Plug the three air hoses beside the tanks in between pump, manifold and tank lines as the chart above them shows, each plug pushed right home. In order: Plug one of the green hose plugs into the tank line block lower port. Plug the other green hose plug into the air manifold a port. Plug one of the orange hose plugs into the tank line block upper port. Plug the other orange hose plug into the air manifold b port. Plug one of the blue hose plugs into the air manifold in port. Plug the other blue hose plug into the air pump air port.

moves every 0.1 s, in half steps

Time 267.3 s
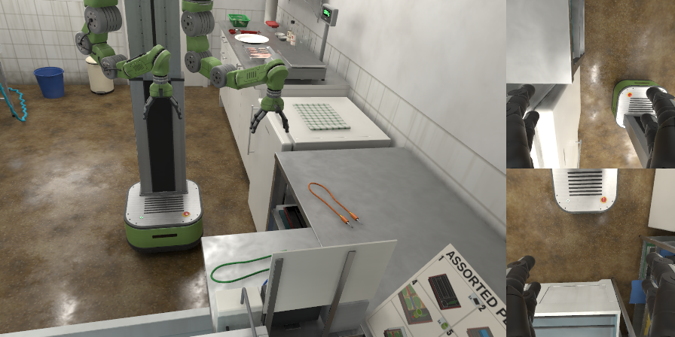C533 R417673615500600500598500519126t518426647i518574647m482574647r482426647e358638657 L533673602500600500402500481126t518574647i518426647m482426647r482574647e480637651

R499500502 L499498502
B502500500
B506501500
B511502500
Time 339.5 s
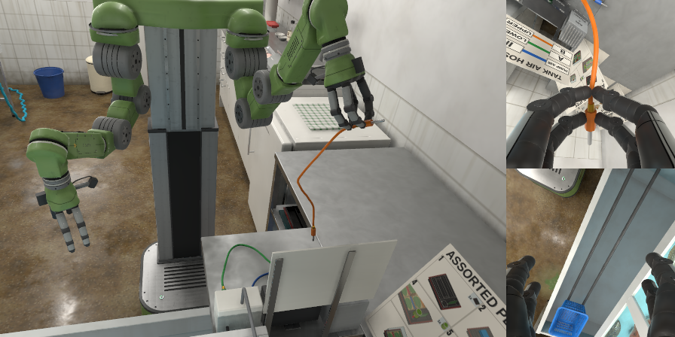C533 R391673435500600501561500421126t518426647i518574647m482574647r482426647e401638506 L565581436539584463569500573000t518508645i518494645m482489646r482512646e521589503

hold
hold
hold
hold
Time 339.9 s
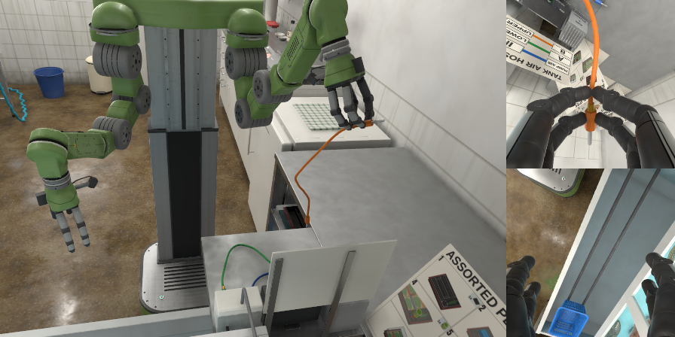C533 R391673435500600501561500421126t518426647i518574647m482574647r482426647e401638506 L565581436539584463569500573000t518508645i518494645m482489646r482512646e521589503

hold
hold
hold
hold
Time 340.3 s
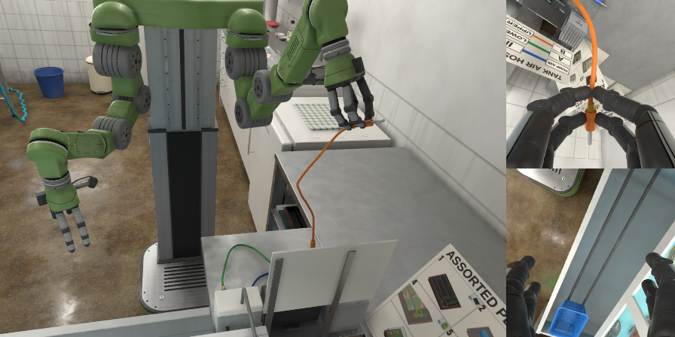C533 R391673435500600501561500421126t518426647i518574647m482574647r482426647e401638506 L565581436539584463569500573000t518508645i518494645m482489646r482512646e521589503

hold
hold
hold
hold
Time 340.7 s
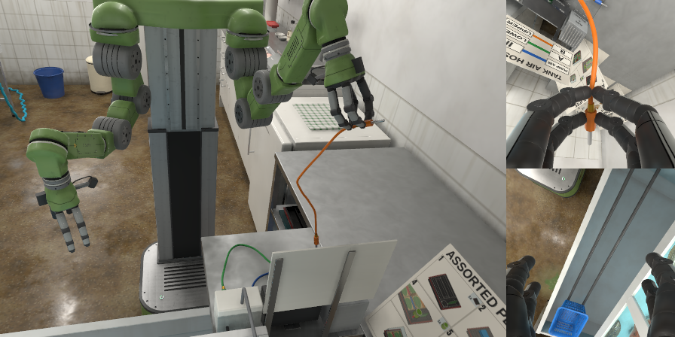C533 R391673435500600501561500421126t518426647i518574647m482574647r482426647e401638506 L565581436539584463569500573000t518508645i518494645m482489646r482512646e521589503

hold
hold
hold
hold
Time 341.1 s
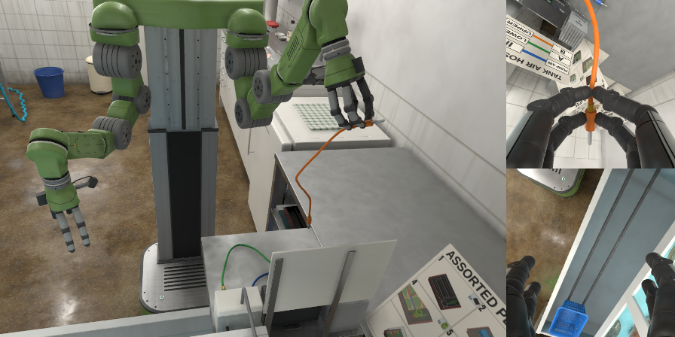C533 R391673435500600501561500421126t518426647i518574647m482574647r482426647e401638506 L565581436539584463569500573000t518508645i518494645m482489646r482512646e521589503

hold
hold
hold
hold
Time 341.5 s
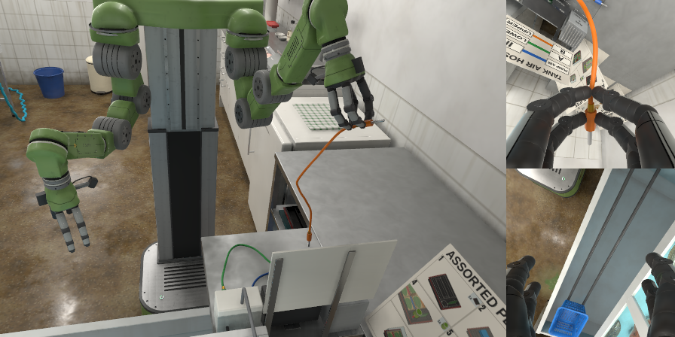C533 R391673435500600501561500421126t518426647i518574647m482574647r482426647e401638506 L565581436539584463569500573000t518508645i518494645m482489646r482512646e521589503

hold
hold
hold
hold
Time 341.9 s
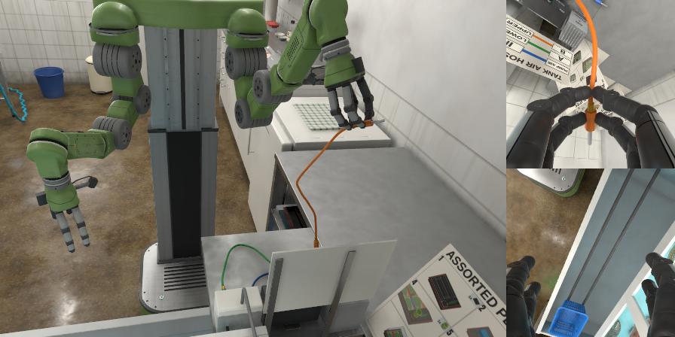C533 R391673435500600501561500421126t518426647i518574647m482574647r482426647e401638506 L565581436539584463569500573000t518508645i518494645m482489646r482512646e521589503

hold
hold
hold
hold
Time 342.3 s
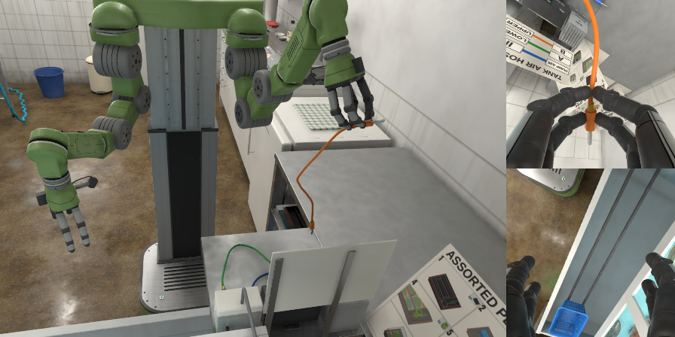C533 R391673435500600501561500421126t518426647i518574647m482574647r482426647e401638506 L565581436539584463569500573000t518508645i518494645m482489646r482512646e521589503

hold
hold
hold
hold
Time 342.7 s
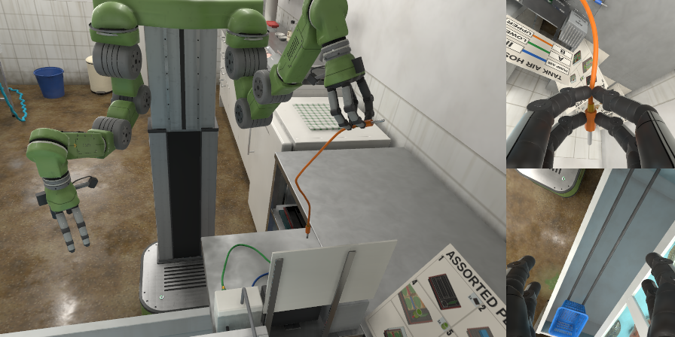C533 R391673435500600501561500421126t518426647i518574647m482574647r482426647e401638506 L565581436539584463569500573000t518508645i518494645m482489646r482512646e521589503

hold
hold
hold
hold
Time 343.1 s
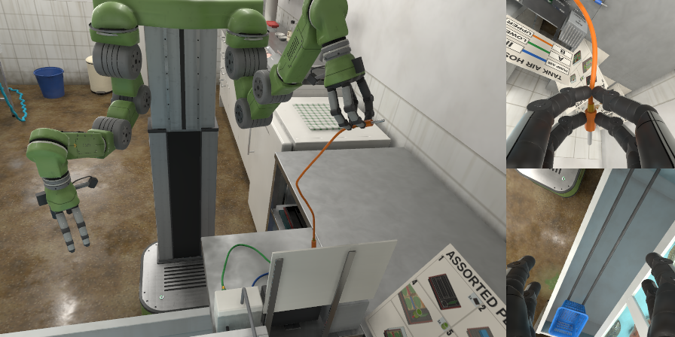C533 R391673435500600501561500421126t518426647i518574647m482574647r482426647e401638506 L565581436539584463569500573000t518508645i518494645m482489646r482512646e521589503

hold
hold
hold
hold
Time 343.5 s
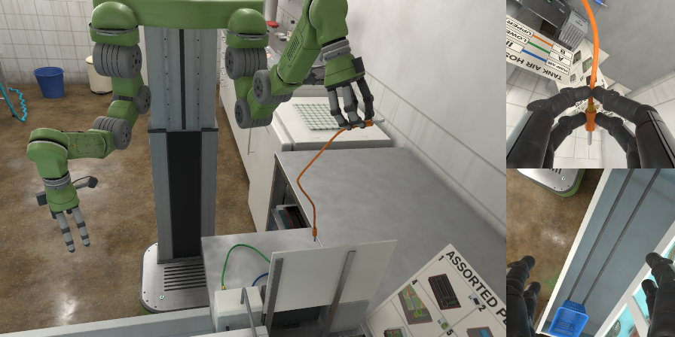C533 R391673435500600501561500421126t518426647i518574647m482574647r482426647e401638506 L565581436539584463569500573000t518508645i518494645m482489646r482512646e521589503

hold
hold
hold
hold
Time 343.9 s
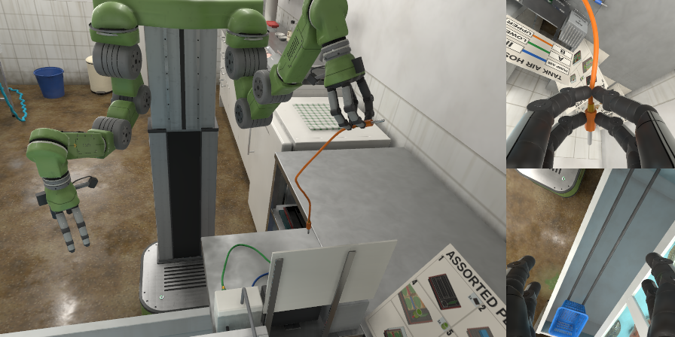C533 R391673435500600501561500421126t518426647i518574647m482574647r482426647e401638506 L565581436539584463569500573000t518508645i518494645m482489646r482512646e521589503

hold
hold
hold
hold
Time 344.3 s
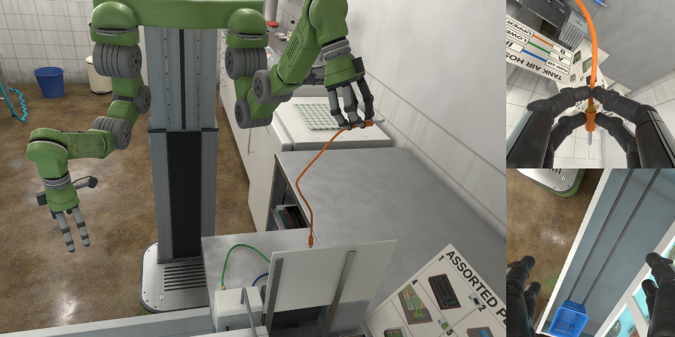C533 R391673435500600501561500421126t518426647i518574647m482574647r482426647e401638506 L565581436539584463569500573000t518508645i518494645m482489646r482512646e521589503

hold
hold
hold
hold
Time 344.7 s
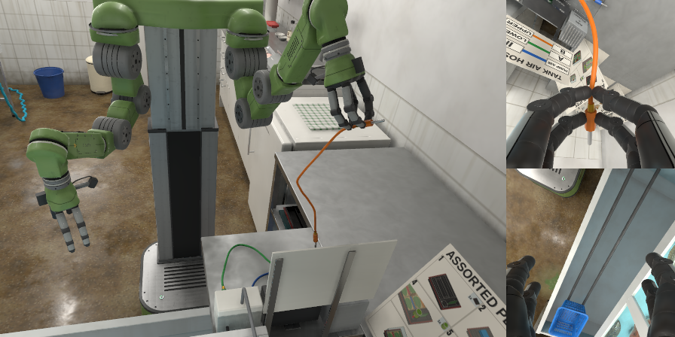C533 R391673435500600501561500421126t518426647i518574647m482574647r482426647e401638506 L565581436539584463569500573000t518508645i518494645m482489646r482512646e521589503

hold
hold
hold
hold
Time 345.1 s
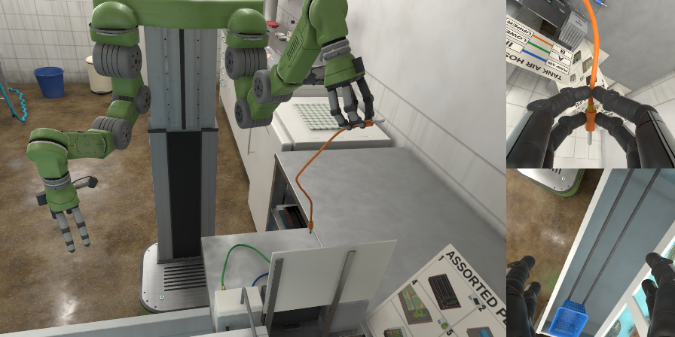C533 R391673435500600501561500421126t518426647i518574647m482574647r482426647e401638506 L565581436539584463569500573000t518508645i518494645m482489646r482512646e521589503

hold
hold
hold
hold
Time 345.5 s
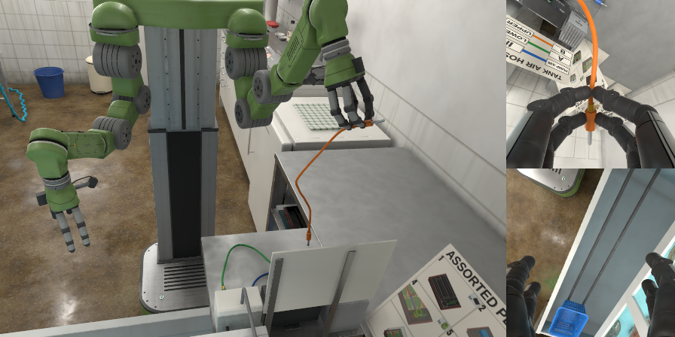C533 R391673435500600501561500421126t518426647i518574647m482574647r482426647e401638506 L565581436539584463569500573000t518508645i518494645m482489646r482512646e521589503

hold
hold
hold
hold
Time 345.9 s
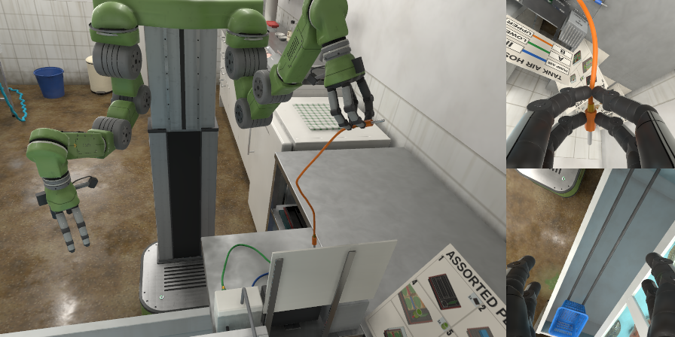C533 R391673435500600501561500421126t518426647i518574647m482574647r482426647e401638506 L565581436539584463569500573000t518508645i518494645m482489646r482512646e521589503

hold
hold
hold
hold
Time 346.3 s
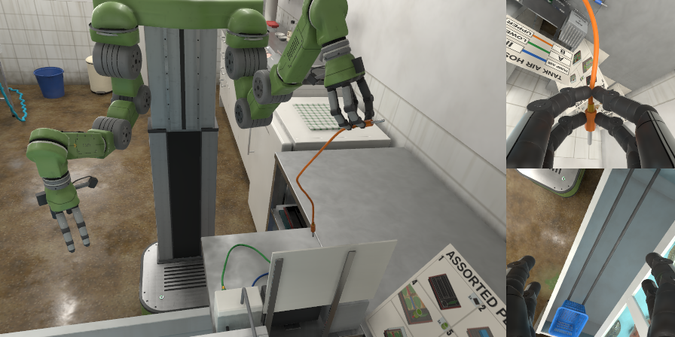C533 R391673435500600501561500421126t518426647i518574647m482574647r482426647e401638506 L565581436539584463569500573000t518508645i518494645m482489646r482512646e521589503

hold
hold
hold
hold
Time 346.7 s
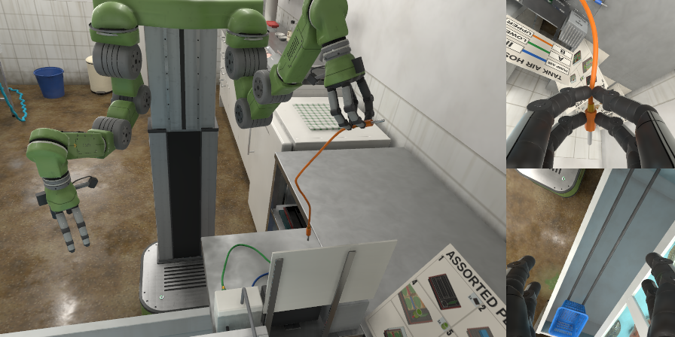C533 R391673435500600501561500421126t518426647i518574647m482574647r482426647e401638506 L565581436539584463569500573000t518508645i518494645m482489646r482512646e521589503

hold
hold
hold
hold
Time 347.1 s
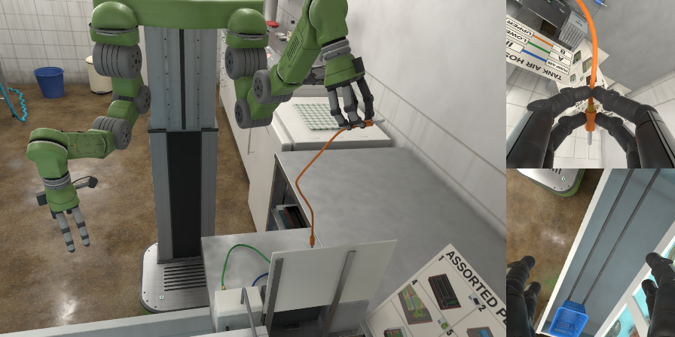C533 R391673435500600501561500421126t518426647i518574647m482574647r482426647e401638506 L565581436539584463569500573000t518508645i518494645m482489646r482512646e521589503

hold
hold
hold
hold
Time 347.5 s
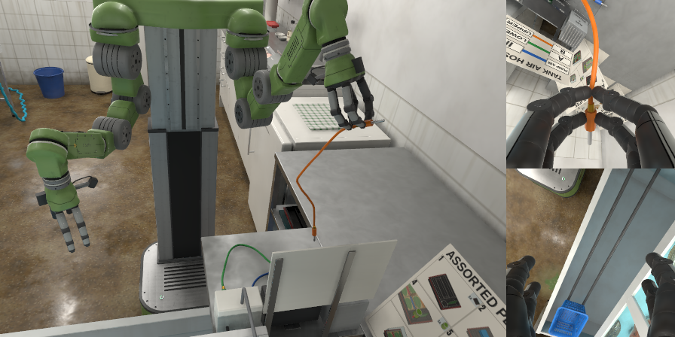C533 R391673435500600501561500421126t518426647i518574647m482574647r482426647e401638506 L565581436539584463569500573000t518508645i518494645m482489646r482512646e521589503

hold
hold
hold
hold
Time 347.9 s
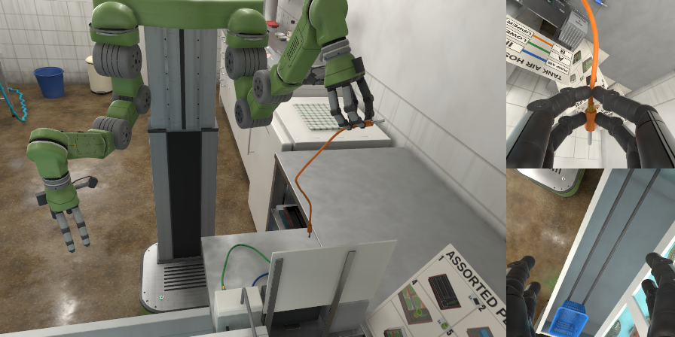C533 R391673435500600501561500421126t518426647i518574647m482574647r482426647e401638506 L565581436539584463569500573000t518508645i518494645m482489646r482512646e521589503

hold
hold
hold
hold
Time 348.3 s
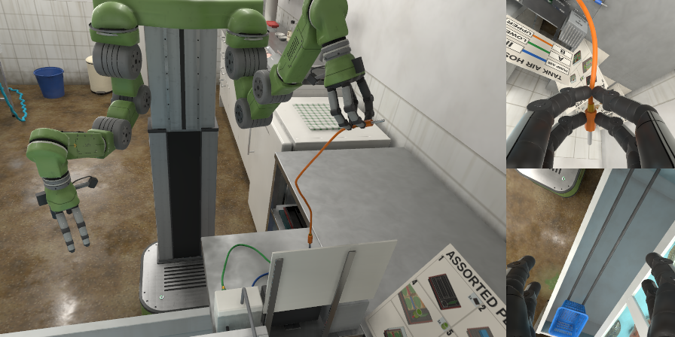C533 R391673435500600501561500421126t518426647i518574647m482574647r482426647e401638506 L565581436539584463569500573000t518508645i518494645m482489646r482512646e521589503

hold
hold
hold
hold
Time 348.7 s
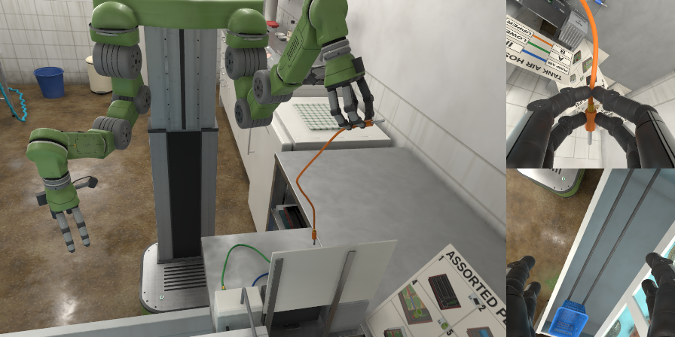C533 R391673435500600501561500421126t518426647i518574647m482574647r482426647e401638506 L565581436539584463569500573000t518508645i518494645m482489646r482512646e521589503

hold
hold
hold
hold
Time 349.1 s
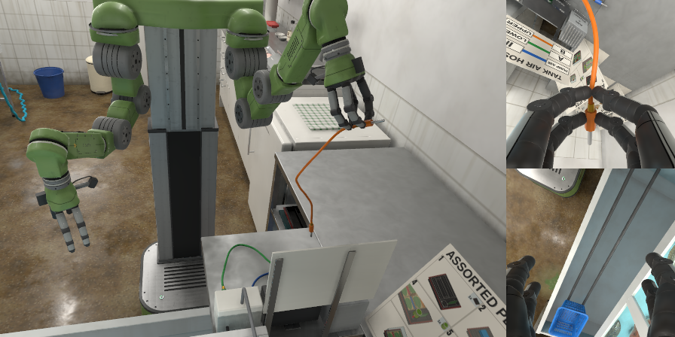C533 R391673435500600501561500421126t518426647i518574647m482574647r482426647e401638506 L565581436539584463569500573000t518508645i518494645m482489646r482512646e521589503

hold
hold
hold
L501498504
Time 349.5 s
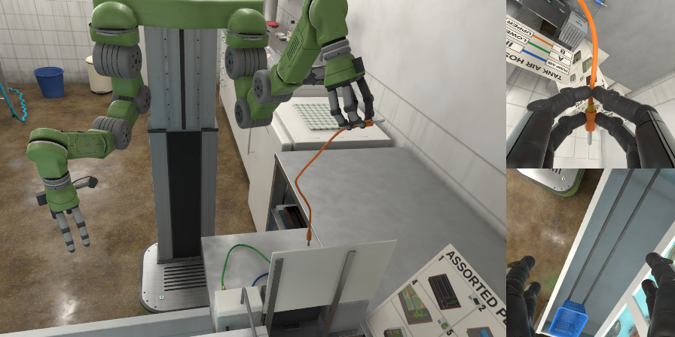C533 R391673435500600501561500421126t518426647i518574647m482574647r482426647e401638506 L565581436539584463569500573000t518508645i518494645m482489646r482512646e521589503

L509500510497498497500
L519500516497496495500
L529500524497496497500
L537500530498494501500
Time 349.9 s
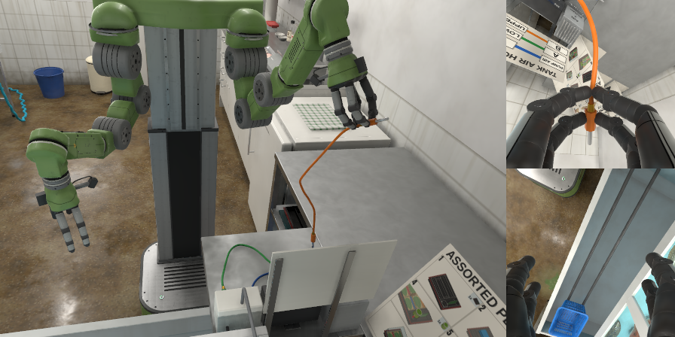C533 R391673435500600501561500421126t518426647i518574647m482574647r482426647e401638506 L568581439542582462567500574000t518508645i518494645m482489646r482512646e523591504

L541502531500494500500
L543502532502494499500
L543500532500494500500
L543500532500494500500
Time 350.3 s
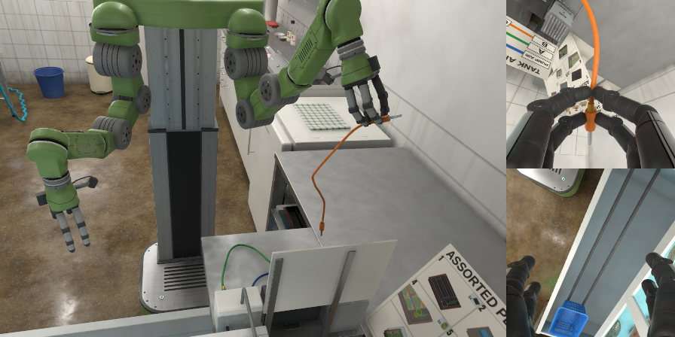C533 R391673435500600501561500421126t518426647i518574647m482574647r482426647e401638506 L578582445543583464564500577000t518508645i518494645m482489646r482512646e527592507

L543500532500494500500
L542500533500494500500
L537500530500494500500
L529504524
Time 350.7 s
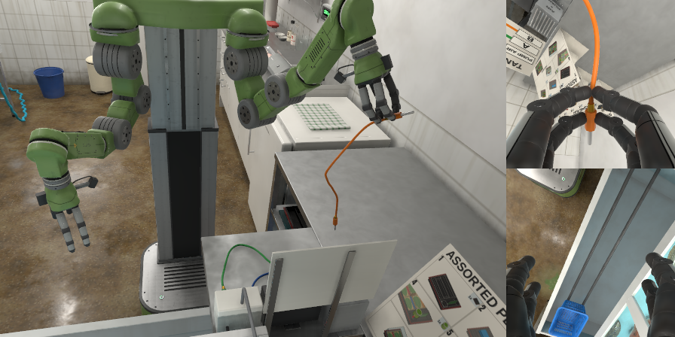C533 R391673435500600501561500421126t518426647i518574647m482574647r482426647e401638506 L587582451544583466561500580000t518508645i518494645m482489646r482512646e532593509

L509524512502498499500
L490548501502498501500
L475572492503498505500
L466588488506500509500
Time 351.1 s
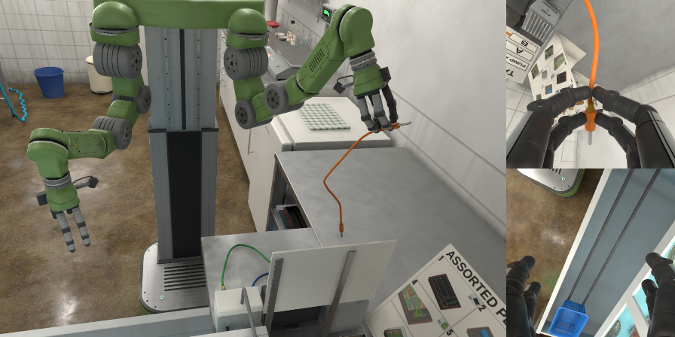C533 R391673435500600501561500421126t518426647i518574647m482574647r482426647e401638506 L587592452544584467560500580000t518508645i518494645m482489646r482512646e531600510

L460594488509500512500
L455590487509500512500
L450584482509502512500
L441580478509504512500
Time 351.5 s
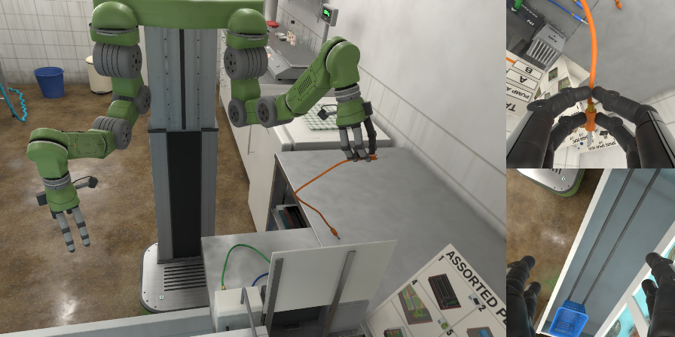C533 R391673435500600501561500421126t518426647i518574647m482574647r482426647e401638506 L577612448536589473560500580000t518508645i518494645m482489646r482512646e526612511

L434572476509508512500
L427568473509512512500
L424560470509512512500
L420556469509514510500
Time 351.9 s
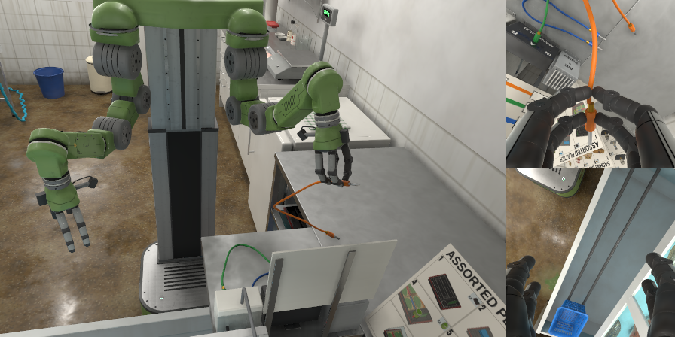C533 R391673435500600501561500421126t518426647i518574647m482574647r482426647e401638506 L561627442527594477566500575000t518508645i518494645m482489646r482512646e520618510

L420552469509516510500
L418552470509520510500
L418552470508522508500
L418552470508522508500
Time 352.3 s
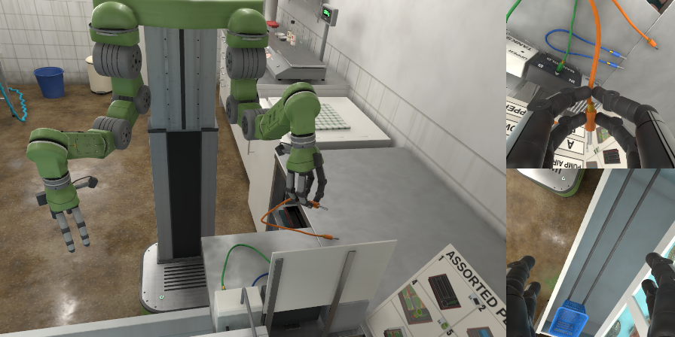C533 R391673435500600501561500421126t518426647i518574647m482574647r482426647e401638506 L544639435518596480576499566000t518508645i518494645m482489646r482512646e514623508

L420554471509522510500
L423558473509524510500
L426564476510528508500
L430570479510530508500
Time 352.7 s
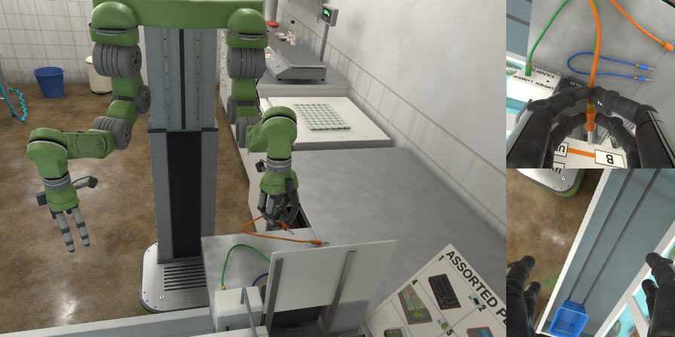C533 R391673435500600501561500421126t518426647i518574647m482574647r482426647e401638506 L527652429509599486586499551000t518508645i518494645m482489646r482512646e509629504

L436576484512530507500
L444582490512532507500
L453588494512530505500
L460590496509526504500
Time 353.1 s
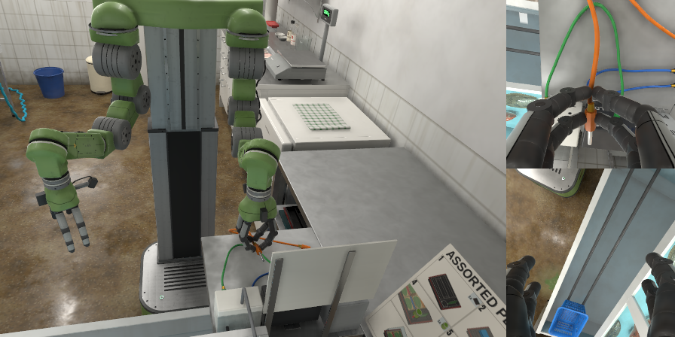C533 R391673435500600501561500421126t518426647i518574647m482574647r482426647e401638506 L515668426503600493595499532000t518508645i518494645m482489646r482512646e506636501

L466588494507520502500
L471582491503512503500
L481564489501506502500
L489544488
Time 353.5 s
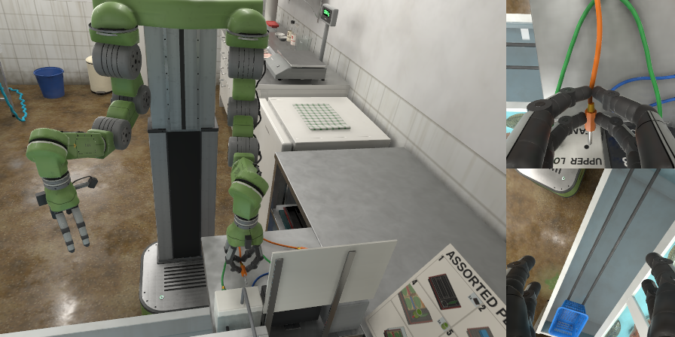C533 R391673435500600501561500421126t518426647i518574647m482574647r482426647e401638506 L508686424500600499598500520000t518508645i518494645m482489646r482512646e504644499

L496522493
hold
L502498501
hold
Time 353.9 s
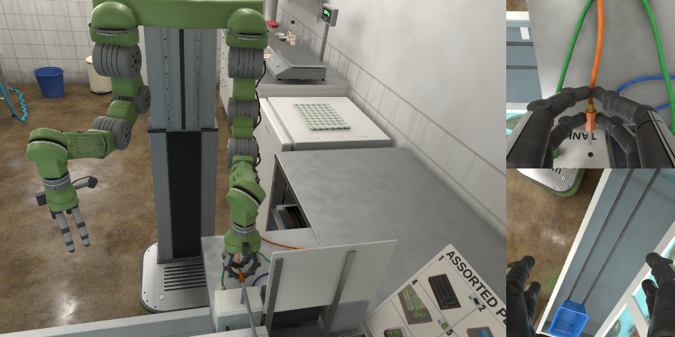C533 R391673435500600501561500421126t518426647i518574647m482574647r482426647e401638506 L506691422500600498598500519000t518508645i518494645m482489646r482512646e503645499

hold
hold
hold
L502498501
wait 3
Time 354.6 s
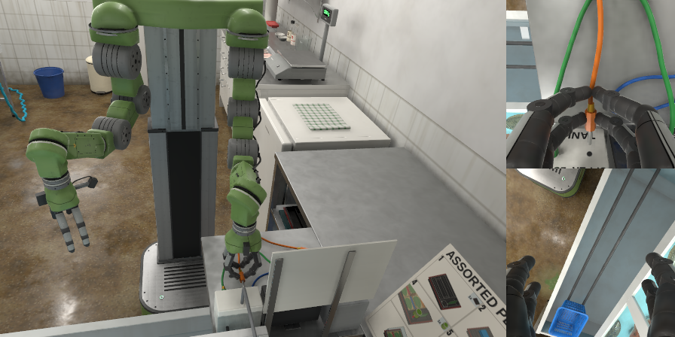C533 R391673435500600501561500421126t518426647i518574647m482574647r482426647e401638506 L507691422500600498598500519000t518508645i518494645m482489646r482512646e504645499

L503498495500498500500e500506485
L503496487e502500477
L504496483e502492477
L504496483e503486479
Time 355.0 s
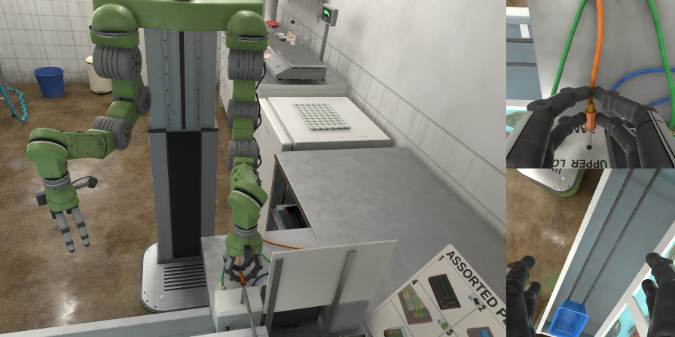C533 R391673435500600501561500421126t518426647i518574647m482574647r482426647e401638506 L507691419500600498598500520000t518508645i518494645m482489646r482512646e504645496

L504500484
L504498484
L505498480
L505500478
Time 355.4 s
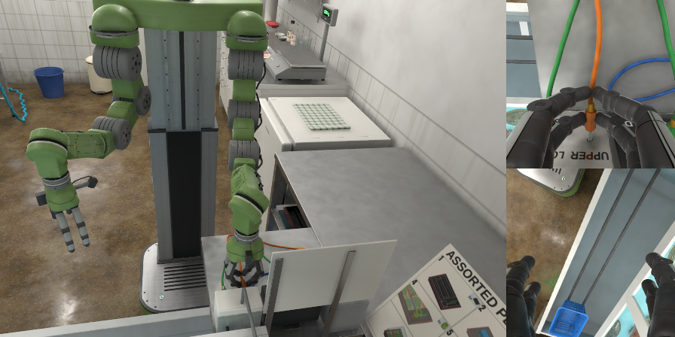C533 R391673435500600501561500421126t518426647i518574647m482574647r482426647e401638506 L508691414500600499598500520000t518508645i518494645m482489646r482512646e504642492

L507498478
L508496473
L508500473
L509496471
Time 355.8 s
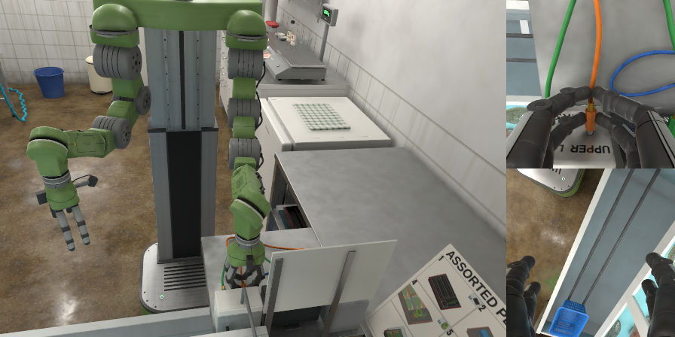C533 R390673436500600500561500421126t518426647i518574647m482574647r482426647e401638506 L509691411500600499598500521000t518508645i518494645m482489646r482512646e505639488

L509496471
L507500478
L506498484
L507498486498500499500
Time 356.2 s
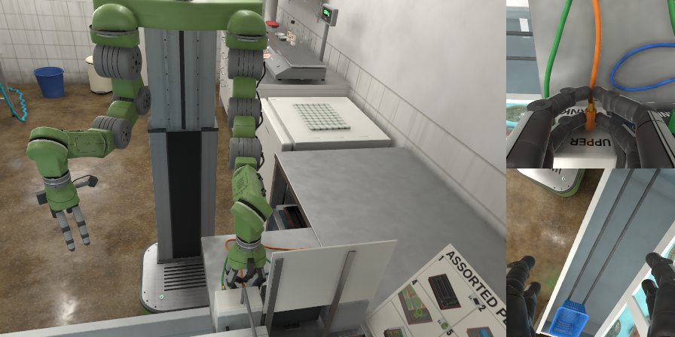C533 R390673436500600500561500421126t518426647i518574647m482574647r482426647e401638506 L509691409500600499598500521000t518508645i518494645m482489646r482512646e505637486

L504498493
L502498499
L501498504
L500498508
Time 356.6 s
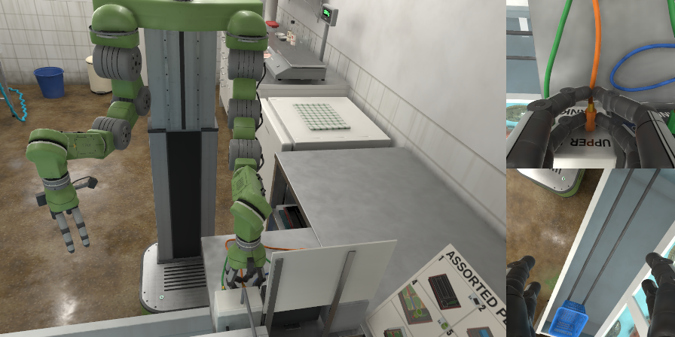C533 R391673435500600501561500421126t518426647i518574647m482574647r482426647e401638506 L509691410500600499598500521000t518508645i518494645m482489646r482512646e505639487

L500498508
hold
hold
Lt500470480i500539468m500543468r500457468
L501498504t500488491i500519487m500523486r500476486
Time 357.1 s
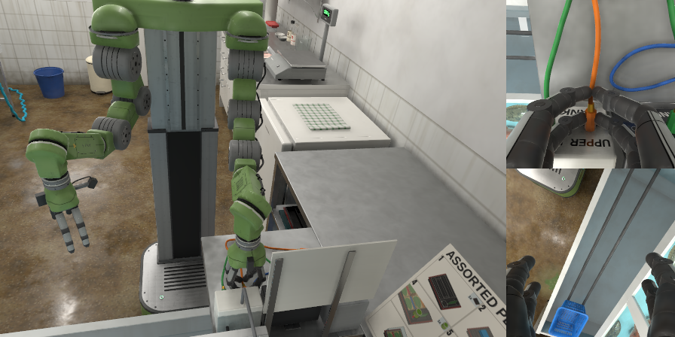C533 R391673435500600501561500421126t518426647i518574647m482574647r482426647e401638506 L509691410501600498598500521000t518508645i518494645m482489646r482512646e505639488

Lt500510500i500490500m500495499r500504499
L501494504t500518501i500479502m500484501r500515501
L501476512t500520502i500476503m500482501r500517501
L508454525500496500500t500512501i500484502
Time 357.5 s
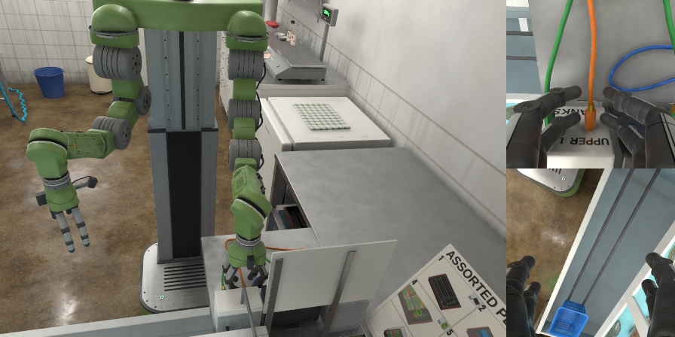C533 R391673435500600501561500421126t518426647i518574647m482574647r482426647e401638506 L509688411500600498598500521031t518525646i518477646m482477646r482523646e505639488

L529448548500480500500t500503500i500494500m500495500r500505500
L553454569500462500500t500499500i500499500
L572476580502446501500i500501500m500502500r500499500
L581496580502436501500
